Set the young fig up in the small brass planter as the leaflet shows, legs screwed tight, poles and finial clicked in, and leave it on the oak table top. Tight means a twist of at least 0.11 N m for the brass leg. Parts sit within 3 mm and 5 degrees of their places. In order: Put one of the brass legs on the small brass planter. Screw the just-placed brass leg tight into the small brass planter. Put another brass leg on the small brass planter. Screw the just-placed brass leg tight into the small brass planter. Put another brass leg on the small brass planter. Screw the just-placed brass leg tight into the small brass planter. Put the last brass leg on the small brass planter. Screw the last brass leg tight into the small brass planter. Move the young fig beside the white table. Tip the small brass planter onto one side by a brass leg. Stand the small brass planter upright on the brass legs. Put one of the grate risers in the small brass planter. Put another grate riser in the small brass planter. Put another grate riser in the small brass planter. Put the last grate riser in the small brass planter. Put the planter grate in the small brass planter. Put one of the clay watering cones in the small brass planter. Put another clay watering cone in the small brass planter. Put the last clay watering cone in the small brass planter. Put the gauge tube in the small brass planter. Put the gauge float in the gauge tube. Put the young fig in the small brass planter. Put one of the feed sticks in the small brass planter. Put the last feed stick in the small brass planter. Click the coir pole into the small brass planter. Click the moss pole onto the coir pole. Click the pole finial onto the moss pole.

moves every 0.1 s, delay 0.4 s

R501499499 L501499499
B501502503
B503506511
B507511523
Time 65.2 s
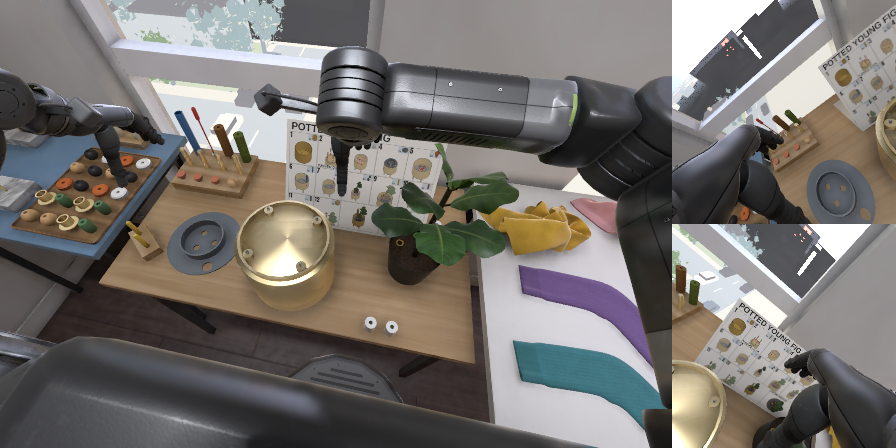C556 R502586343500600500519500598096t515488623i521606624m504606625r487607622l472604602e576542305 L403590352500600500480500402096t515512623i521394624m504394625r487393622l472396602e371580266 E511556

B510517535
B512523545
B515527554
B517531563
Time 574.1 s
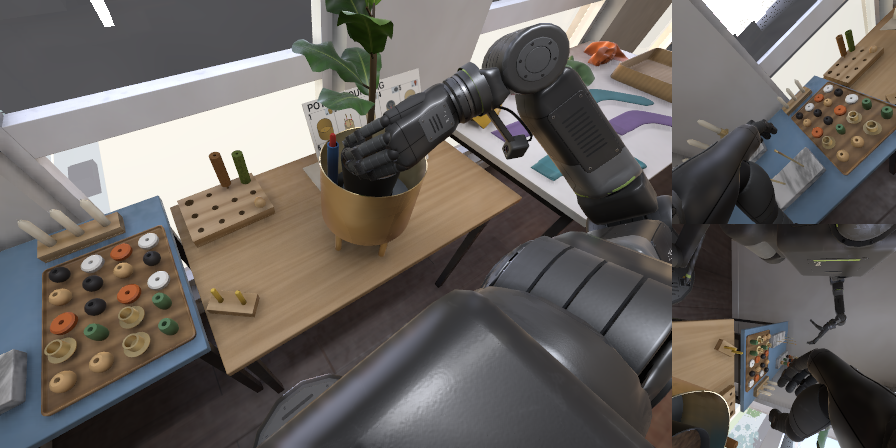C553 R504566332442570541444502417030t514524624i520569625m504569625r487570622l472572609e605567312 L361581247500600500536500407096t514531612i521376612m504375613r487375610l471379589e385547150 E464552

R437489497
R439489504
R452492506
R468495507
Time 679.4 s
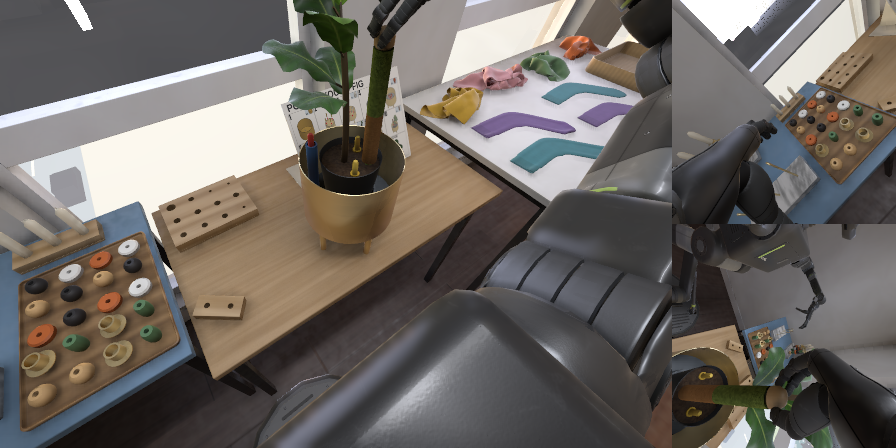C553 R516535369454584527443495418024t514526624i524567625m505563626r490543556l478542551e593525325 L361581247500600500536500407096t515531612i521376612m504375613r487375610l471379589e385547150 E464552

R504485498t500491500i500510500m500512500r500500503l500500503
R507482497t501493500i500507500m501510500r500499504l500499504
R512486495i500503500m501506500r500496505l501498506
R522501492501501501500r500498505l501498504
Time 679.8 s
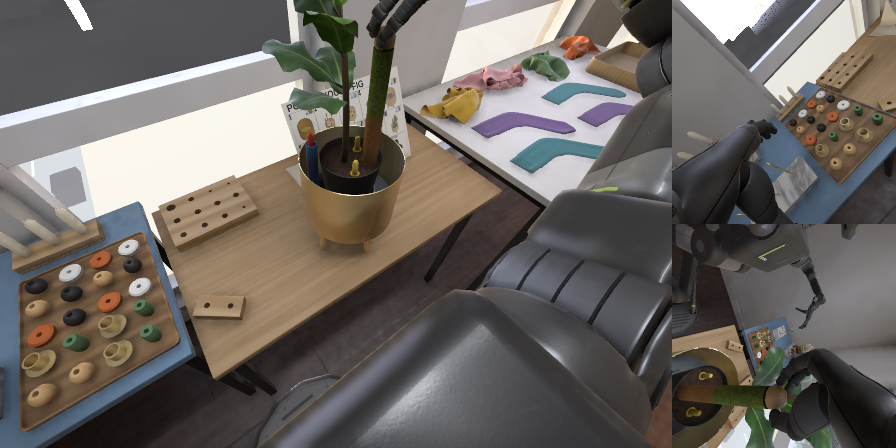C553 R516534369454584527443495418031t514523624i523571625m505567626r490543556l478542551e593524325 L361581247500600500536500407096t515531612i521376612m504375613r487375610l471379589e385547150 E464552

R533518490502502502500r500499505l500500502
R542531488502503502500l500500502
R546537487502504502500r500500502
R547537487503506502500
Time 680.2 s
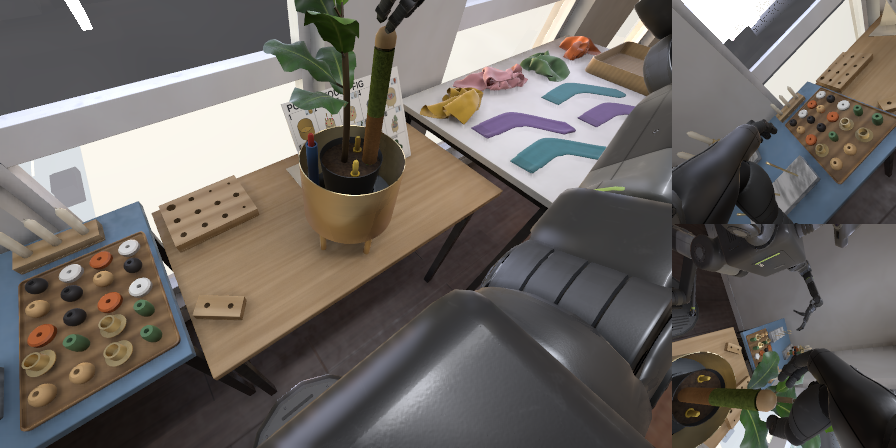C553 R522530367454584528442495419046t515516624i523577625m506577626r490540562l478540557e596526323 L361581247501600500536500407096t515531612i521376612m504375613r487375610l471379589e386547150 E464552

R545531489504508501500
R535521492504509500500l501499500e504545484
R523510496503508499500
R511503499502505499500
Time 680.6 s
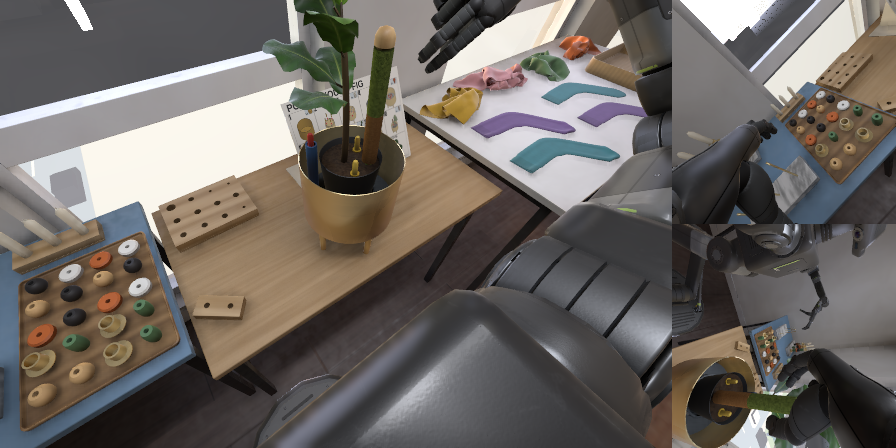C553 R540544362452581534437496422046t515516624i523577625m506577626r490540566l478540559e604552316 L361581247500600500536500407096t515531612i521376612m504375613r487375610l471379589e385547150 E464552

hold
hold
hold
hold
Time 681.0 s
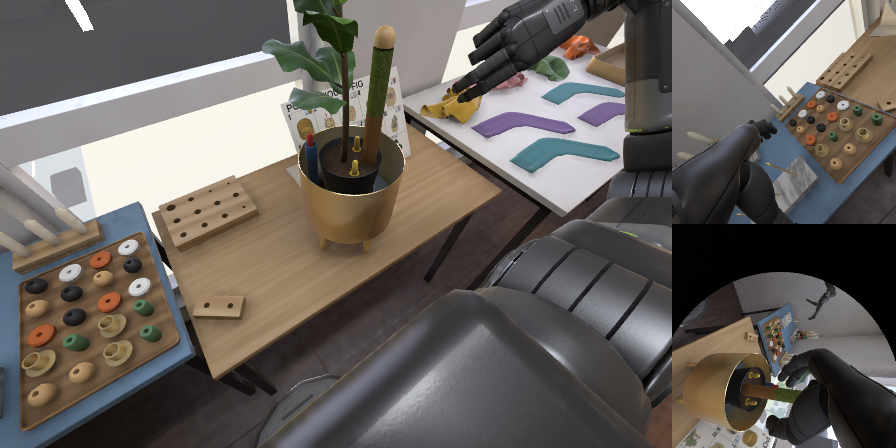C553 R552550360456579544429499429046t515516624i523577625m506577626r490540566l479539559e605566312 L361581247500600500536500407096t515531612i521376612m504375613r487375610l471379589e385547150 E464552

R499499500499503500500
R499499500499507502500
R498500500498513504500
R498500500497518506500
